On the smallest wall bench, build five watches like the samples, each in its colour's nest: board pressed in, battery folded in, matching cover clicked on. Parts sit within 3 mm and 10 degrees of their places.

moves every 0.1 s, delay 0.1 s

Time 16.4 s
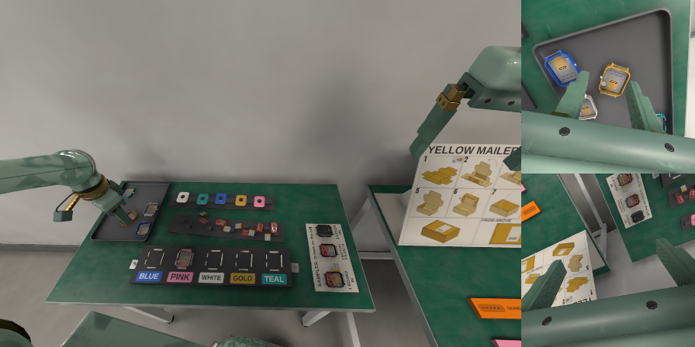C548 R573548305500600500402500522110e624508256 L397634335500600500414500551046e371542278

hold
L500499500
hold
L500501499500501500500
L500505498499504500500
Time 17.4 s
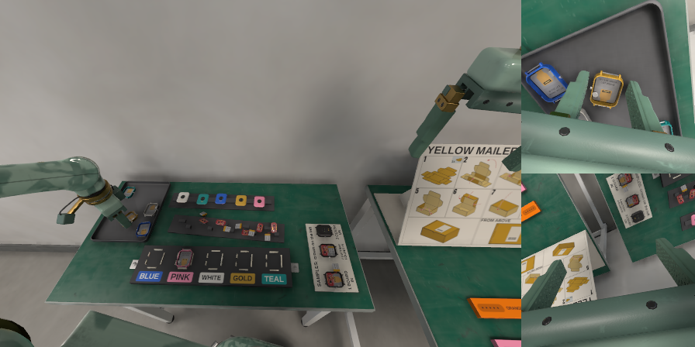C548 R573548305500600500402500522110e624508256 L395641335499600499419500559046e373544282

hold
hold
hold
L500500500500500500486
hold
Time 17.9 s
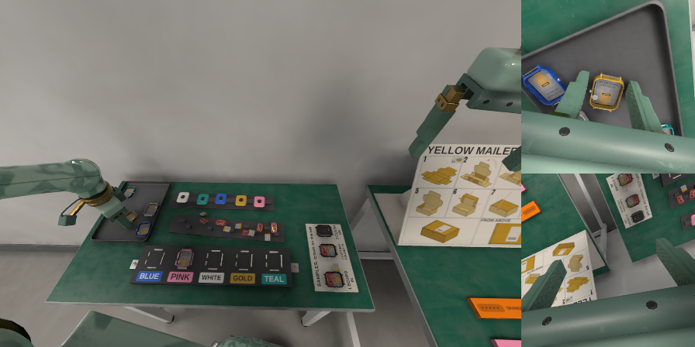C548 R573548305500600500402500522110e624508256 L395642335499600499419500559046e374544283

hold
hold
L500500500500500500494
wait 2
L500497499
L500493499
L500488500
L502485500500501500500
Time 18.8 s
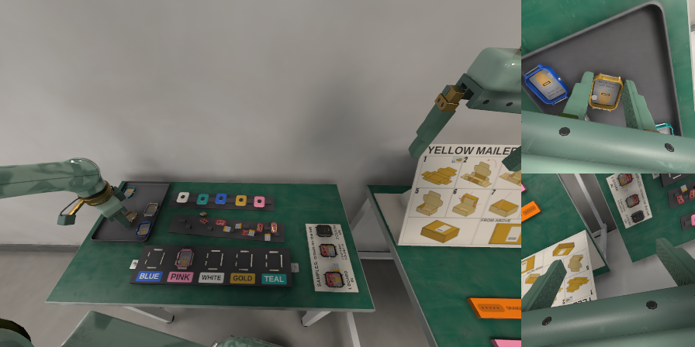C548 R573548305500600500402500522110e624508256 L395641335499600499419500559036e373544282

L510485497500508500500
L521486494500516500500
L534487491500526500500
L546488487500535499500
L555489484500542499500
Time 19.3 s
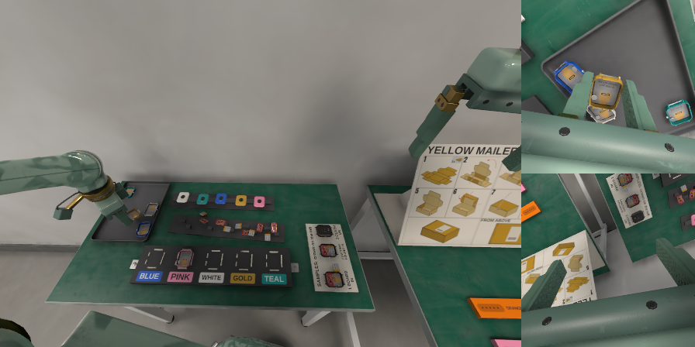C548 R573548305500600500402500522110e624508256 L403634333499600499434500575036e372542280

L560491483499545499500
L564493483499547499500e516501530
L564495482500547499500e522500536
L563496482500547499500
L563498482500548499500
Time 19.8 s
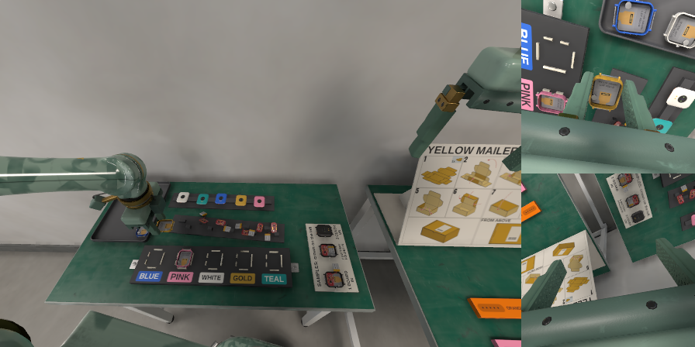C548 R573548305500600500402500522110e624508256 L434629324499600500508500600036e379543292

L563500482500547499500
L563502482500547499500
L563504482500547499500
L562506482500546499500
L559508483500543499500e558511529
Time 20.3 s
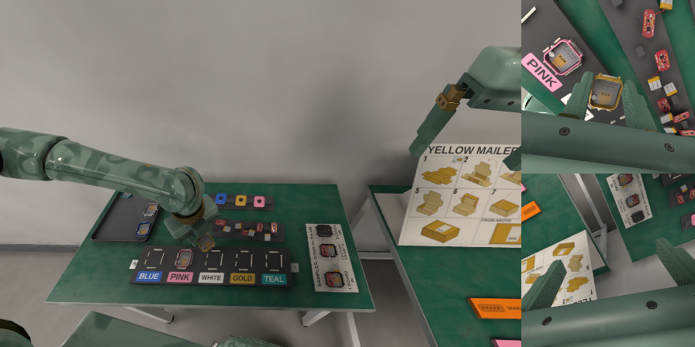C548 R573548305500600500402500522110e624508256 L466630315499600501581501558036e401547313

L551510485500538499500e553510521
L540511488500530499500
L529510491501521499500
L515506496501511499500
hold
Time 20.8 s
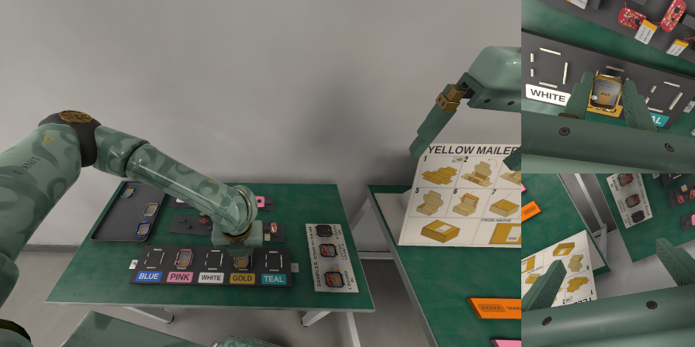C548 R573548305500600500402500522110e624508256 L490635308499600502600501499036e427552323

hold
hold
hold
hold
L498503501499500500500
L497506503
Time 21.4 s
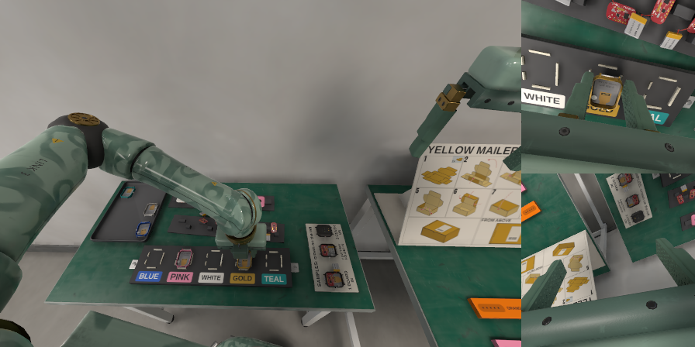C548 R573548305500600500402500522110e624508256 L491636308500600502600500496036e428553323

L497507503499500501500
L499506501
L500505499
L500504499
L500502500
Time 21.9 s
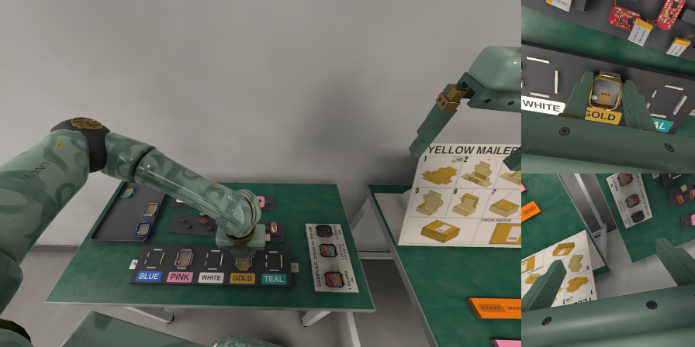C548 R573548305500600500402500522110e624508256 L490639309499600501600501496036e428555323

L500500500500500500510
hold
hold
hold
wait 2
L500494500
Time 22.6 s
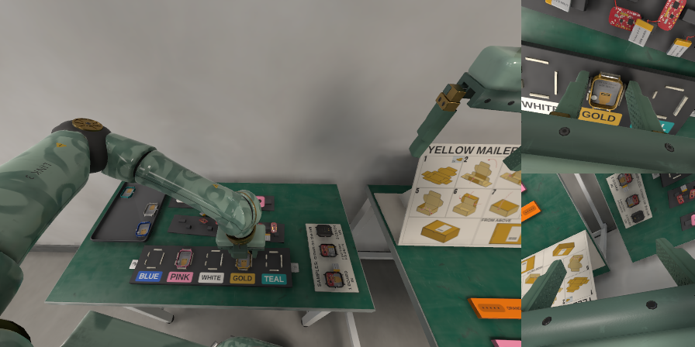C548 R573548305500600500402500522110e624508256 L491639309499600501600501496046e428555323

L498488500
L490485504
L480486509500500500497
L467486515
L456488518
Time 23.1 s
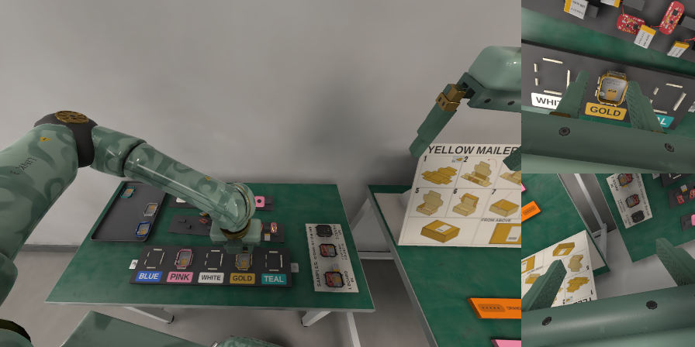C548 R573548305500600500402500522110e624508256 L487634311499600501600501496045e422551322

L447490522
L443492524
L441494525
L440497526
L440500525
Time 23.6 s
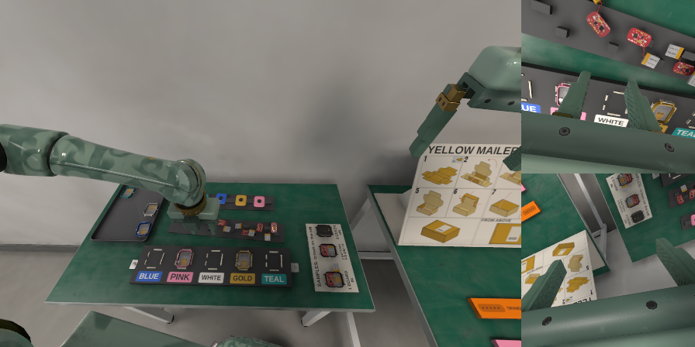C548 R573548305500600500402500522110e624508256 L463629321500600500600500496043e396545310

L440502526500499500500
L440505525
L441507526
L445509523
L451511521500500501500e494499491
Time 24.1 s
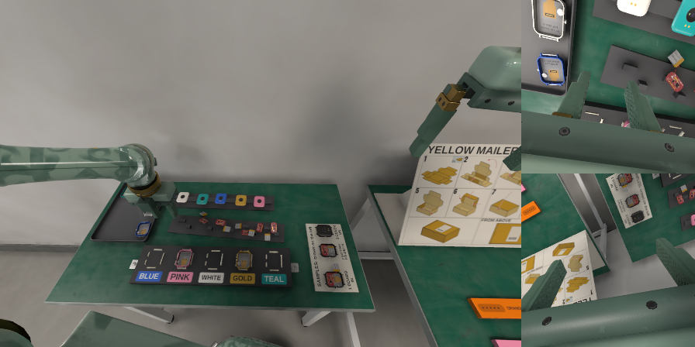C548 R573548305500600500402500522110e624508256 L430631335501600500600499497043e381544294

L462512516
L473512512
L486508505
L496502502
L500499500500500500500
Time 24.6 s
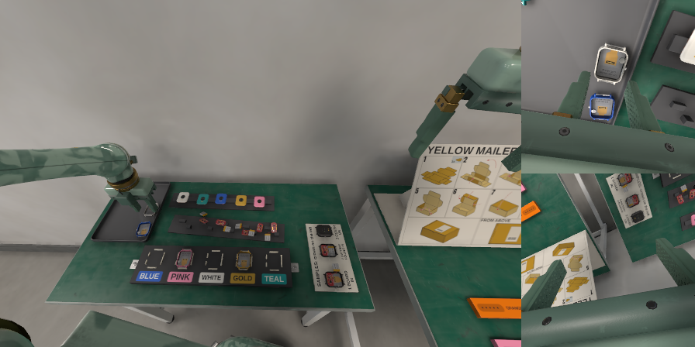C548 R573548305500600500402500522110e624509256 L412637343500600499600500497043e379545292

hold
hold
L492499506502500500469
L485498512503500499500
L487498509
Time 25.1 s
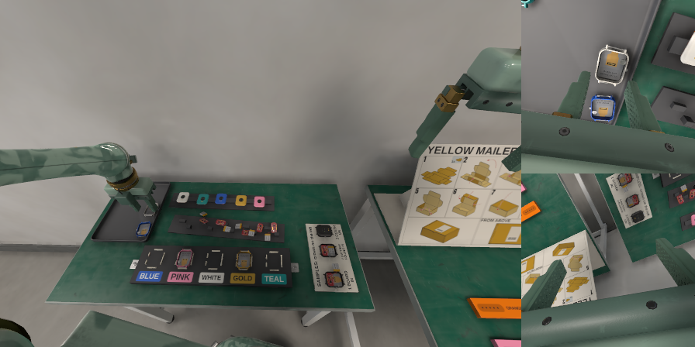C548 R573548305500600500402500522110e624508256 L412637344500600499600500497043e379545292

L495499504501499500500
hold
L501499500501500500500
hold
hold
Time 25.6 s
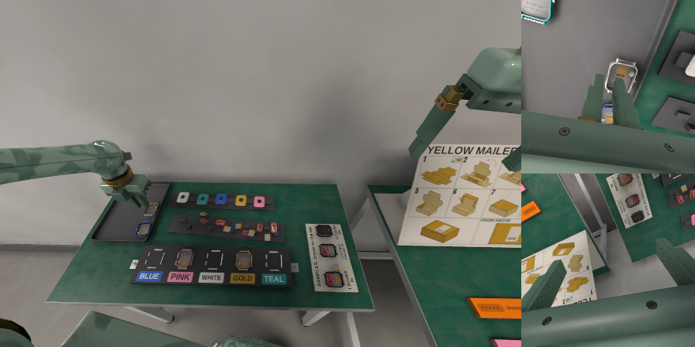C548 R573548305500600500402500522110e624508256 L407636347501600502600499498012e378545291

hold
hold
L500505499499500501500
L500510499499500502500
L500511500
L500509500
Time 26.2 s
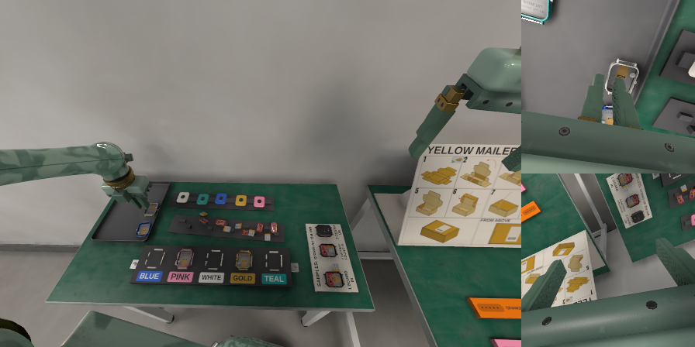C548 R573548305500600500402500522110e624508256 L408638347500600502600500497012e379546292

L500507499
L500505500
hold
hold
hold
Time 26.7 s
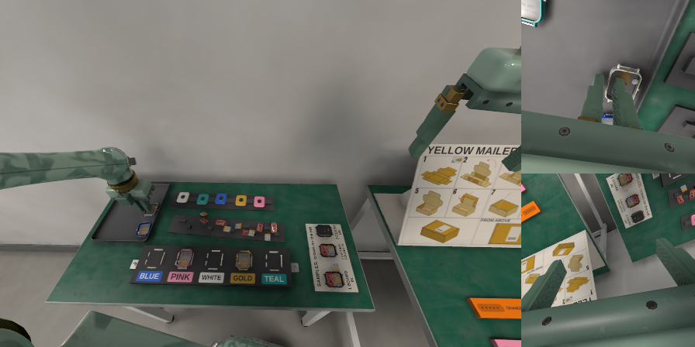C548 R573548305500600500402500522110e624508256 L407642347499600502600501497012e380547293

L500500499500500500488
hold
hold
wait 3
L500496500
L500493500
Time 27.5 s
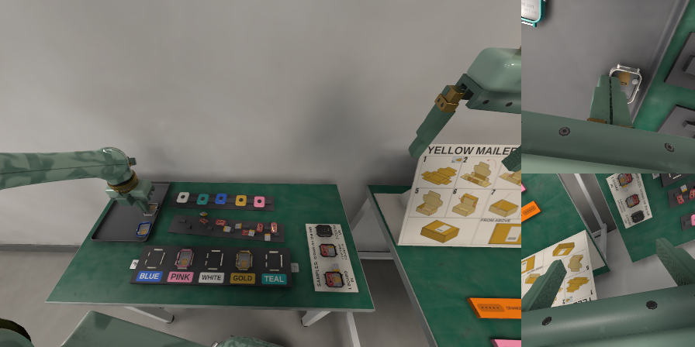C548 R573548305500600500402500522110e624508256 L408642347499600502600501497000e380547293

L500488500
L501486499500499500500
L506485496500491500500
L514487491500481500500
L524487485500469500500
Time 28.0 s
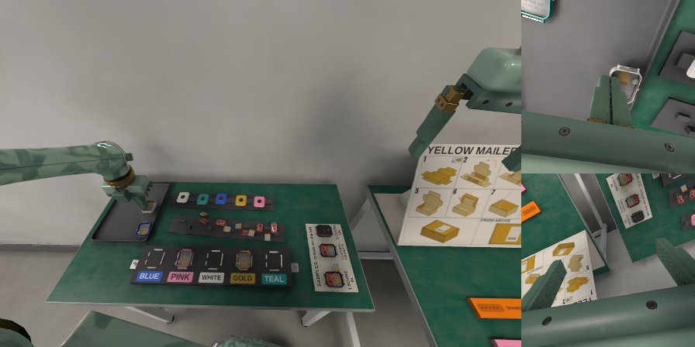C548 R573548305500600500402500522110e624508256 L408636346499600502600501502000e379545291

L531488481500460500500e500495501
L534490479500454499500e502494504
L536491478499451499500
L537493477499449499500
L537495477499450500500
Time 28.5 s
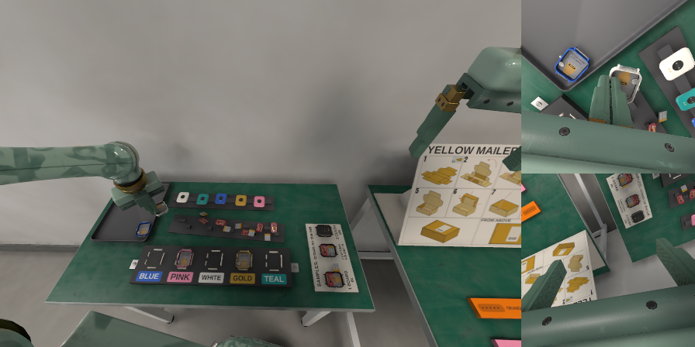C548 R573548305500600500402500522110e624508256 L424631337499600501574500567000e379542292

L538496476500450499500
L538497476500450499500
L537499477499450499500e516501519
L537500477499449500500e520500523
L537502477499449500500
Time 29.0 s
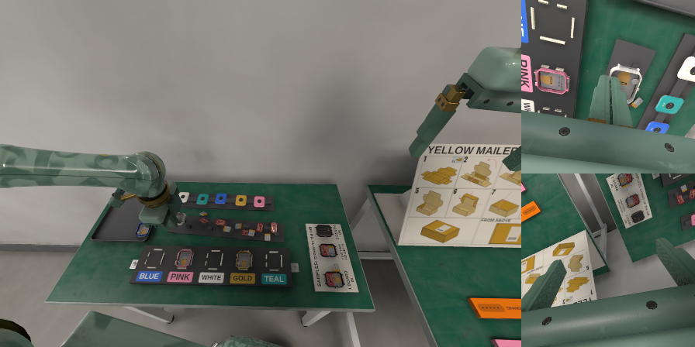C548 R573548305500600500402500522110e624508256 L441629326499600501504499600000e384543299

L537503477500450500500
L537505477500450500500
L537506477500450500500
L536507478499451499500
L534509479499454499500
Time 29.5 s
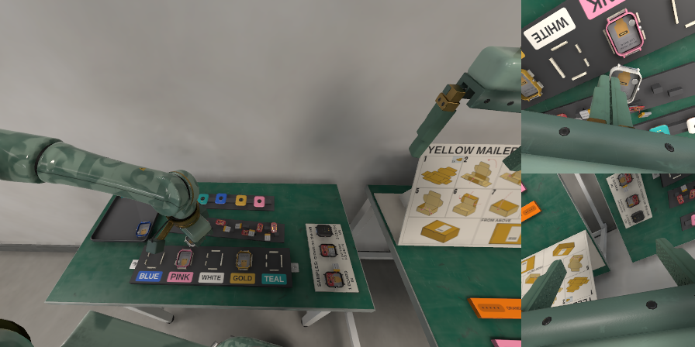C548 R573548305500600500402500522110e624508256 L462631313499600500419499558000e398546311

L527510483500464500500
L520510487500473500500
L510506493500485499500
hold
hold
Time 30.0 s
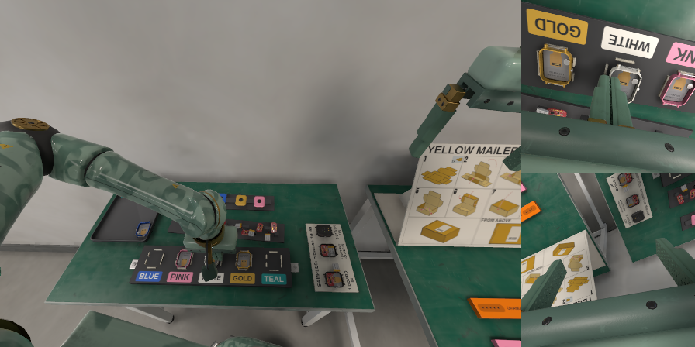C548 R573548305500600500402500522110e624508256 L474636306499600500400499504000e410552318

hold
L500503500499500501500
L501506500
L500507499
L500506499500500501500
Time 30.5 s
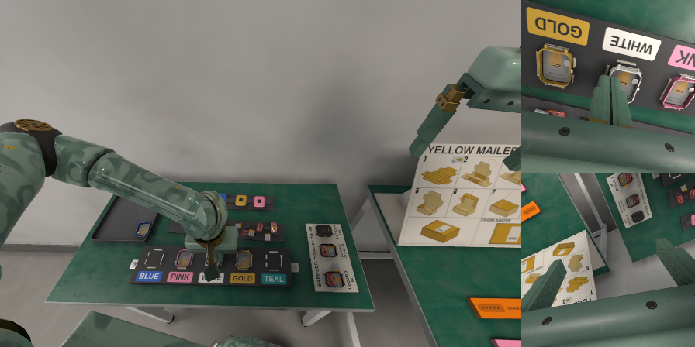C548 R573548305500600500402500522110e624508256 L475637306499600499400499504000e411553318

L500505500
L500503500
L500501500
L500500500500500500512
hold
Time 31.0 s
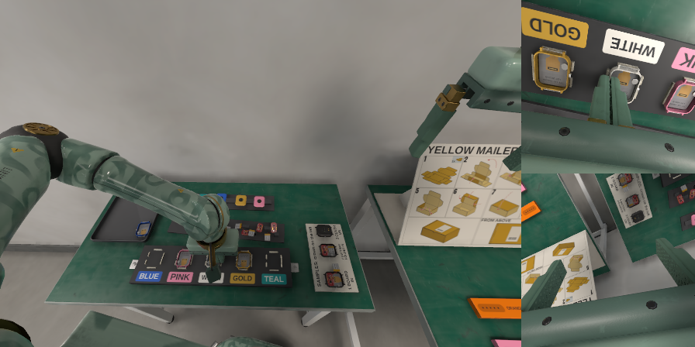C548 R573548305500600500402500522110e624508256 L475639306498600499400498504000e412554318

hold
hold
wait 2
L500495499
L500490499
L500488500
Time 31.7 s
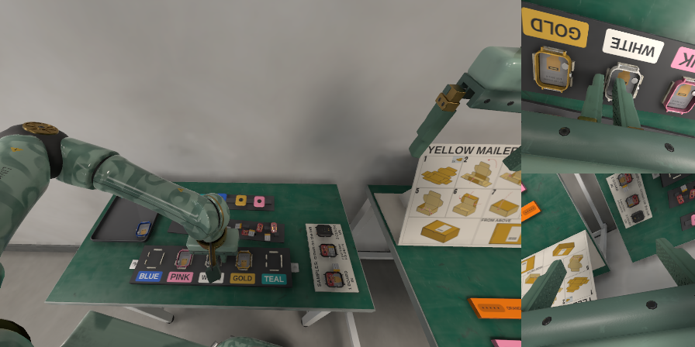C548 R573548305500600500402500522110e624508256 L475639305498600499400498504013e412554318

L498488501
L490488503500499500500
L479487506500498500500e478485491
L466487511501498500500
L456488515501497500500
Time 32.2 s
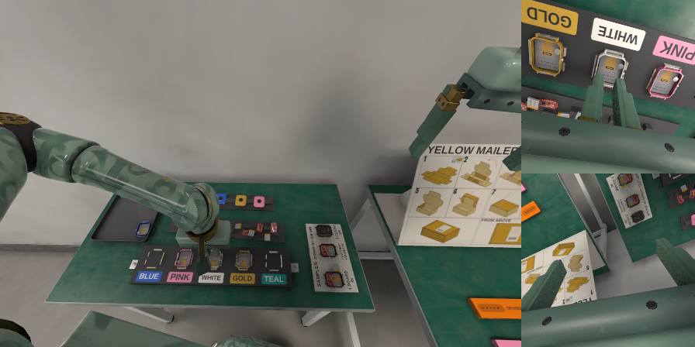C548 R573548305500600500402500522110e624508256 L470633307498600499400498502013e407549316

L447491517501496500500
L443493519501496500500
L441496520501496500500
L440499520501496500500
L440503520501496500500
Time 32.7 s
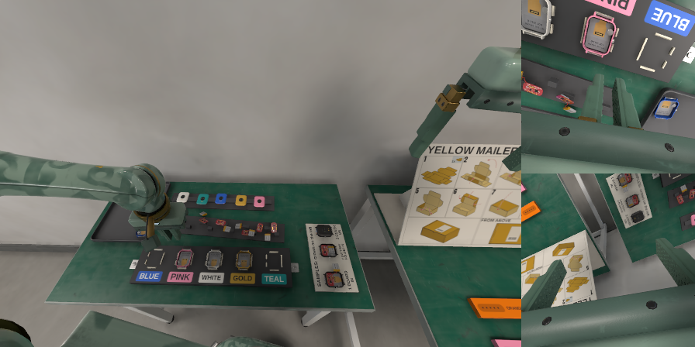C548 R573548305500600500402500522110e624508256 L441628317500600500400500495013e382543297

L441507520501497500500
L446510518500497500500
L451512516500497500500
L461513513501497501500
L471513509501498501500
